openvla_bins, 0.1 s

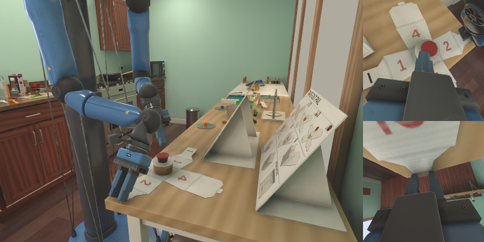R -172 202 601, -33 90 -28, 83 13 -55, 24. L -66 74 773, 30 83 -47, -92 12 -37, 0. Base. Camera 376, -2 -96 -27

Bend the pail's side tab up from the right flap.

128 128 128 124 129 131 115 128 128 128 128 128 128 12 128 128 128
